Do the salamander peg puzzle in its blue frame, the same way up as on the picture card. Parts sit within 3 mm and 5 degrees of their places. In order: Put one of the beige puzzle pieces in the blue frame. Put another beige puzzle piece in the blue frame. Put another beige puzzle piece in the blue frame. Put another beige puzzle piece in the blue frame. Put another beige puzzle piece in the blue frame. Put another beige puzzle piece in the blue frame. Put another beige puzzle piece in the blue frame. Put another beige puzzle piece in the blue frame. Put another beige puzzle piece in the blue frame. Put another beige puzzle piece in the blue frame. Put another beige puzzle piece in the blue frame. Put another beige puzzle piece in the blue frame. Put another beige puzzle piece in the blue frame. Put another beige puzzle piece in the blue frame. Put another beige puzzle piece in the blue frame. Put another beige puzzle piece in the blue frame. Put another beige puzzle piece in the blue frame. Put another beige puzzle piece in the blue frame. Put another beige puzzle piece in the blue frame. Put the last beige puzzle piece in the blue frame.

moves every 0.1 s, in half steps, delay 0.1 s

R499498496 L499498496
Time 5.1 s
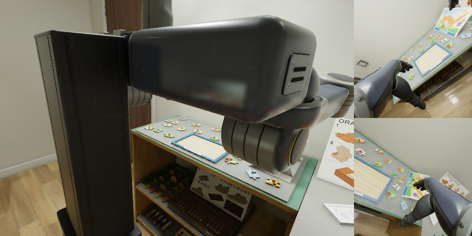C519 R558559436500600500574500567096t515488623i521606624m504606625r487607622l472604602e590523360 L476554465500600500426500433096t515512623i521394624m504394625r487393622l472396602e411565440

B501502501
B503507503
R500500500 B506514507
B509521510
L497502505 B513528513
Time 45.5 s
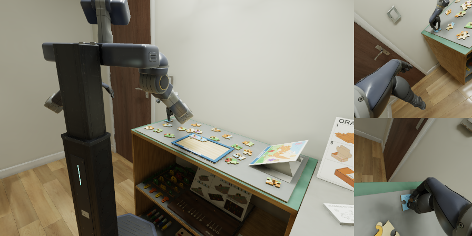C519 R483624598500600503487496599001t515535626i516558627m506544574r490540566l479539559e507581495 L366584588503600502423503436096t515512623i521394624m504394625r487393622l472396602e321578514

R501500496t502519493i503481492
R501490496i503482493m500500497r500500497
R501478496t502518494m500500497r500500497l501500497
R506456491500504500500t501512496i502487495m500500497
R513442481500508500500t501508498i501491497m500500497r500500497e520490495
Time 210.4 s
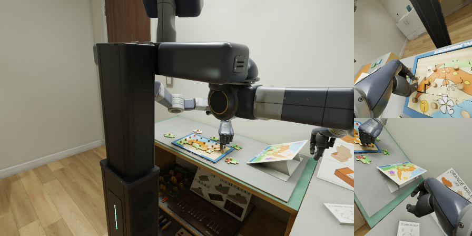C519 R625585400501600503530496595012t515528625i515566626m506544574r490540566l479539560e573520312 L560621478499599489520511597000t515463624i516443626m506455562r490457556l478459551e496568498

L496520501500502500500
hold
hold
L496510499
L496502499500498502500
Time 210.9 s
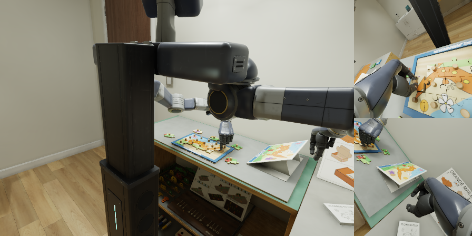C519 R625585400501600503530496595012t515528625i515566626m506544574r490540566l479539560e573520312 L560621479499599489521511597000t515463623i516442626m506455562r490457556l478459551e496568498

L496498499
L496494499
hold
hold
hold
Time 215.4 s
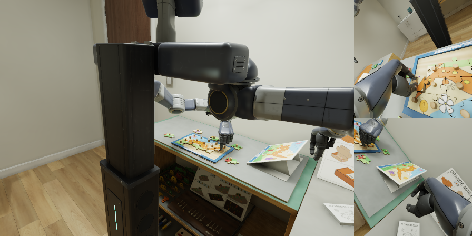C519 R625585400501600503530497595012t515528625i515566626m506544574r490540566l479539560e573520312 L560621479499599486520514597000t515462623i516441626m506455562r490457556l478459551e496568497

L496496499
hold
L496496499
hold
hold
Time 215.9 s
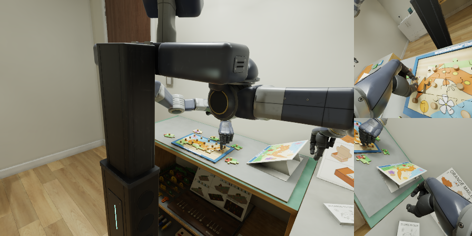C519 R625585400501600503530497595012t515528625i515566626m506544574r490540566l479539560e573520312 L560621478499599485520515597000t515463623i516442626m506455562r490457556l478459551e496568498

hold
hold
L498500501498498500500
hold
L496504501
L496508501
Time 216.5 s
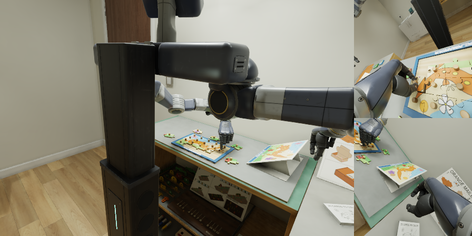C519 R625585400501600503530497595012t515528625i515566626m506544574r490540566l479539560e573520312 L560621479499599484519516597000t515463623i516442626m506455562r490457556l478459551e496568498

L496508499
L496512499e506494501
L496518499e506496500
L496520501500502500500
L496522499
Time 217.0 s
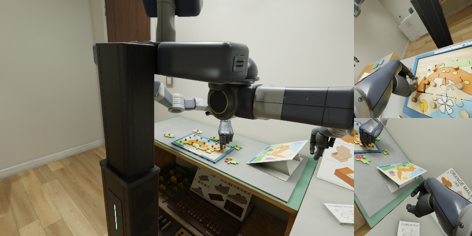C519 R625585400501600503530496595012t515528625i515566626m506544574r490540566l479539560e573520312 L560621479500599485519515597000t515462623i516441626m506455562r490457556l478459551e496567498

hold
hold
L494512499
L496502499500498502500
L496498499
L496496499
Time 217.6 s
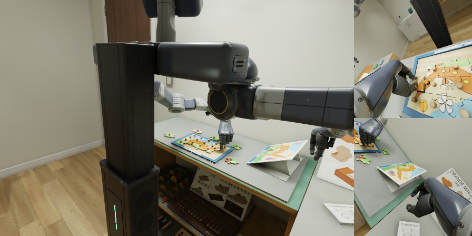C519 R625585400501600503530497595012t515528625i515566626m506544574r490540566l479539560e573520312 L560621479499599485519515597000t515462623i516441626m506455562r490457556l478459551e496567498

hold
L496496499
L496496499
hold
hold
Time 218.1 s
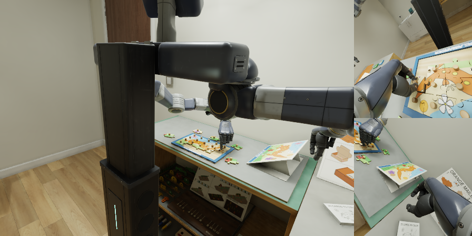C519 R625585400501600503530497595012t515528625i515566626m506544574r490540566l479539560e573520312 L560621479499599485519515597000t515463623i516442626m506455562r490457556l478459551e496568498

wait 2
L496498501501500502500
L497498503503502505500
L498502501501502504500
L498504500
L496504501
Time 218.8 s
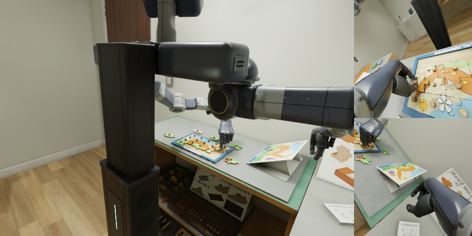C519 R625585400501600503530497595012t515528625i515566626m506544574r490540566l479539560e573520312 L560621479496599486519515597000t515463623i516442626m506455562r490457556l478459551e498566497

L496506501
L496510499
L496510499500502500500
hold
hold
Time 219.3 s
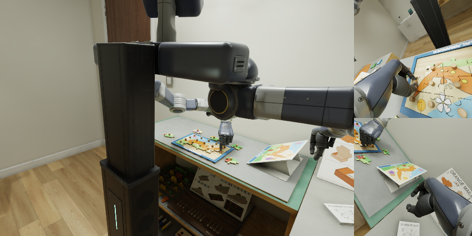C519 R625585400501600503530497595012t515528625i515566626m506544574r490540566l479539560e573520312 L560623479496599485520515597000t515463623i516442626m506455562r490457556l478459551e498567497

Lt502488496i502514495
L498498500t501496499i501505499
L498496500t500501500i500499500
L498494500t500502500i500498500
L496486499t500503500i500497500
L496476499t500504500i499496500
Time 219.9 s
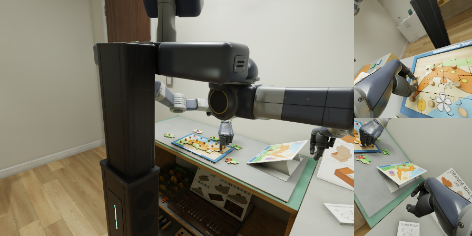C519 R625585400501600503530497595012t515528625i515566626m506544574r490540566l479539560e573520312 L560623479495599485520515597002t515465624i516440627m506455562r490457556l478459551e498567497

L501460488502498499500t500508500i499493499m500501505r500502503l500500503
L507450471504494499500t500505500i499495499m500501504r500501503l500501503
L518462439509488498500i500497499m500501508r500502506l501502506
L527482410511482497500t500501501m500500503r500501503l500501503e500512492
L526502408511482497500m500500502l500500503
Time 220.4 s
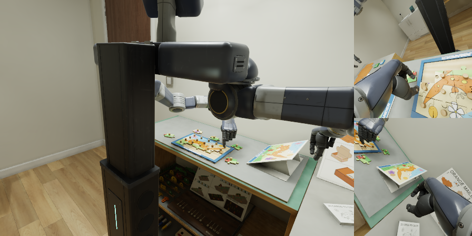C519 R625585400501600503530497595012t515528625i515566626m506544574r490540566l479539560e573520312 L563613472497599489515511598012t515472624i515434625m506456567r490458559l478460554e497567498

L521518425509486496500i500501500m500500502r500500502l500500502
L513526458505490497500
L502528484
L497522497m500500502r500500502l501500501
L496512499m500500502r500500502
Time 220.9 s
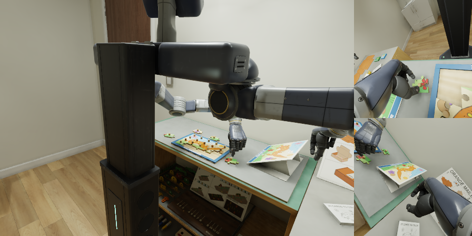C519 R625585400501600503530496595012t515528625i515566626m506544574r490540566l479539560e573520312 L568618456500600496504504600012t514472625i515434625m506456571r490459563l478460558e498571494

Lm500500502
L498500500m500500502r500500501l500501501
Lr500501501
hold
L498500501
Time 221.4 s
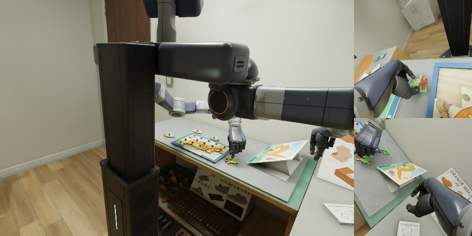C519 R625585400501600503530497595012t515528625i515566626m506544574r490540566l479539560e573520312 L568620456500600496504504600012t514472625i515434625m507457574r490460566l479461560e498572494

L498510501
L499520504t500495500i500504500
L498520501t500494500i500505500
L498514500t500494500i500505500
Lt500494500i500505500
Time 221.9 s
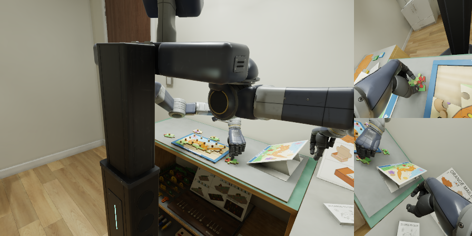C519 R625585400501600503530497595012t515528625i515566626m506544574r490540566l479539560e573520312 L568623457500600496504504600007t515469625i515437626m507457574r490460566l478461560e498573493

Lt501495500i501505500
Lt501494500i501505500
Lt501496499i501504499
Lt501490496i501510496m500500498r500500498l500499498
Lt501484493i502516493m500500497r500500497l501500497
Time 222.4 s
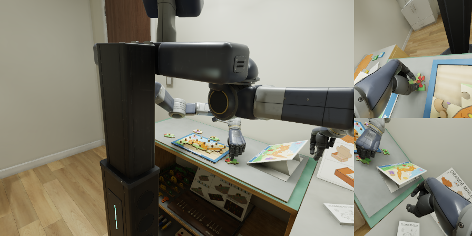C519 R625585400501600503530497595012t515528625i515566626m506544574r490540566l479539560e573520312 L568624457500600496504504600001t515464625i516441626m507457574r490460566l478461560e498573492

Lt502482493i503517493l501499497
L496488499m500500497r500500497l501499497
L496474501m500500497r500500497
L493456504500494500500m500500497l500500498
L488444505500484500500m500500497r500500497l500500498e481488524
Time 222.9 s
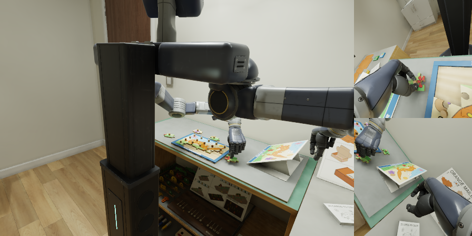C519 R625585400501600503530497595012t515528625i515566626m506544574r490540566l479539560e573520312 L568620457500600496504504600000t515464624i517442625m507456569r490460561l479460555e498572493

L476454514500466500500t501488496i501511496m500500497l500500498
L463476522500450500500t501492498i500507498m500500497r500499497l500499498
L454492525500438500500m500500497l500499498
L452498527500434500500t502490497i502509497m500500497
L454498527500432500500t502488496i502511496m500499498r499499499
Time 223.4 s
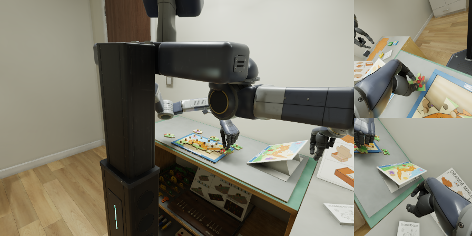C519 R625585400501600503530497595012t515528625i515566626m506544574r490540566l479539560e573520312 L560612462502600497462503592000t515464624i516442626m507456565r490459558l478459552e481577499

L454498527500432500500t502487495i502513495m500499498l500499499e407544482
L454500527500432500500t502485495i502514495e412542471
L454500527500432502500t502483494i503516494r500499499e421544455
L452500525498432501500e431546441
L452500525500432500500r500498499e439544431
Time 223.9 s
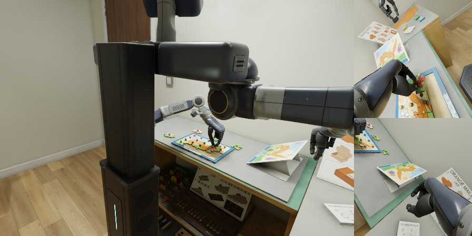C519 R625585400501600503530496595012t515528625i515566626m506544574r490540566l479539560e573520312 L548612470503600498413504550000t515463624i517442625m507455563r490458556l478458551e456590492

L454500527502432500500i501517493e451542419
L454500527500432502500e464540408
L452502527500432502500e477538397
L452502527501432502500e485530399
L454500527501432502500e477510445
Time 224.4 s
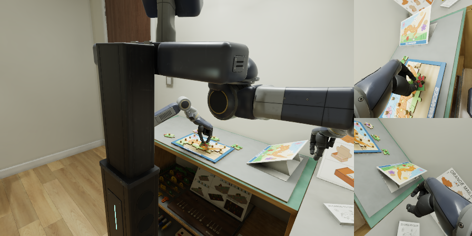C519 R625585400501600503530497595012t515528625i515566626m506544574r490540566l479539560e573520312 L536612478505600500401505486000t515463624i516442625m507455562r490457556l478458551e443602467

L454502527500434502500e468496488
L454504527500434502500
L454502525500434502500
L455502523500434502500
L454502525500434502500
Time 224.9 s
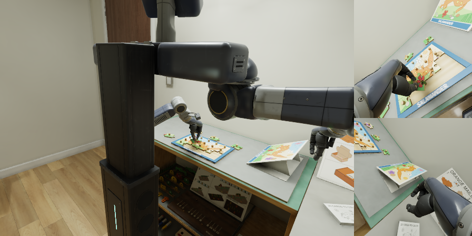C519 R625585400501600503530497595012t515528625i515566626m506544574r490540566l479539560e573520312 L524612485503600503429504429000t515463624i516442625m507455562r490457556l478458551e437603460

L459504523500440500500
L464510520500448502500
L476518512500466502500t502486495i502514495
L488520505500484502500t503484494i503516494
L493516502t502486495i502514495
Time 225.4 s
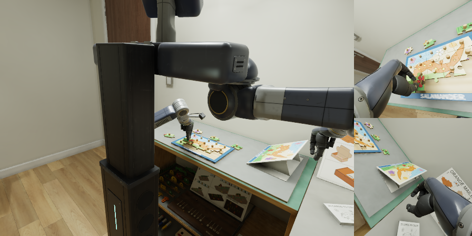C519 R625585400501600503530497595012t515528625i515566626m506544574r490540566l479539560e573520312 L516615491502600504468504405000t515463624i516442625m507455562r490457556l478458551e438604458

L496510499t502491497i502509497
Lt501493498i501508498
L498502500m500500501e495496513
hold
Lr500500501
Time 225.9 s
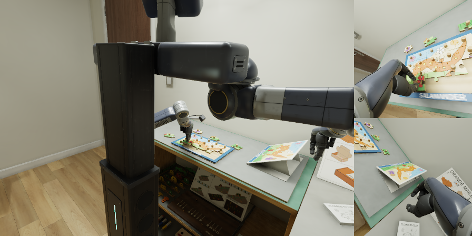C519 R625585400501600503530496595012t515528625i515566626m506544574r490540566l479539560e573520312 L516617491501600504468504405001t515464624i516442626m507455563r490457556l478458551e436603460

hold
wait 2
L499504496506504500500
L498510493510506501500
L497514495506504500500
L497514497
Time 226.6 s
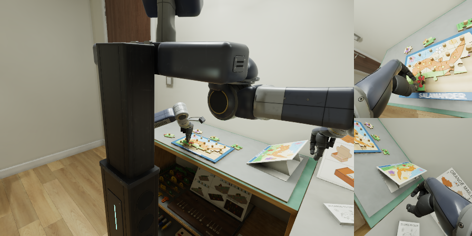C519 R625585400501600503530496595012t515528625i515566626m506544574r490540566l479539560e573520312 L516617490501600507467507406001t515464624i516442626m507455563r490457557l478458551e434601464

L496510499
L498508500
L498508500
L498508500
L498508501
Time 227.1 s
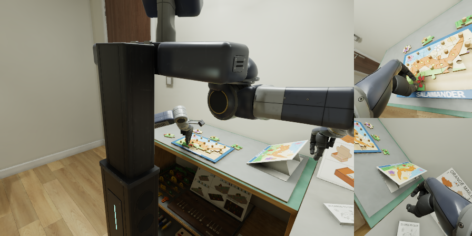C519 R625585400501600503530497595012t515528625i515566626m506544574r490540566l479539560e573520312 L516621490501600508466508406001t515464624i516442626m507455563r490457557l478458551e432600466

L496508501
L496506499
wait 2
L498500500t501496499i501504499
L498498500t500501500i500501500
L498496500t500502500i500499500
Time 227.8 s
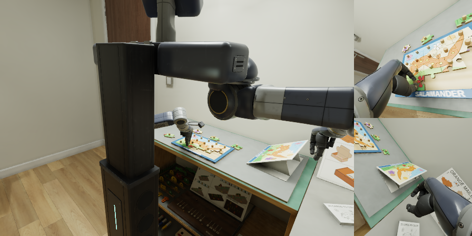C519 R625585400501600503530497595012t515528625i515566626m506544574r490540566l479539560e573520312 L516622490501600508466508406001t515464624i516442626m507455563r490457557l478458551e431599467

L498494500t500503500i499497500
L498490500t500503500i499496500
L496482501500498500500t500506500i499493500m500500502r500500502l500501501
L492468506500496500500m500502504l501502505
L488458515500492500500m500503505r500503504l500501503
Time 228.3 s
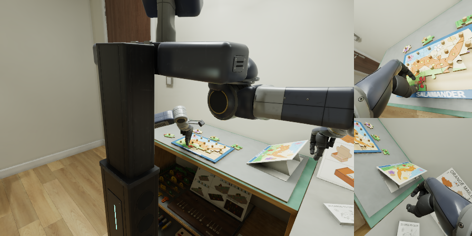C519 R625585400501600503530497595012t515528625i515566626m506544574r490540566l479539560e573520312 L515620490501600508466508406007t515469625i515437626m507455564r490457557l478458551e432600466

L472462536498482500500i500499500m499501506r500501503l501501506
L455476556498472500500r500503504l500501504e512510470
L445490569498466500500i500501499m500499504r500502504e507508471
L442496574498464500500m500499503e511508472
L444498572498464500500m500500502r500500502l501500501e522510472
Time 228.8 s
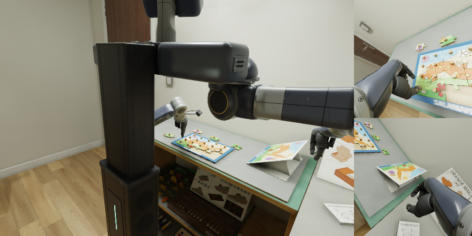C519 R625585400501600503530497595012t515528625i515566626m506544574r490540566l479539560e573520312 L507612502500600506485506401012t515472625i515434626m506457571r490460563l478461558e436603459

L447500569498466500500m500500502r500499502l501500501e534512474
L445502570498464500500e531508491
L442506574500462500500e508500525
L451514562500470498500
L464522544500478498500
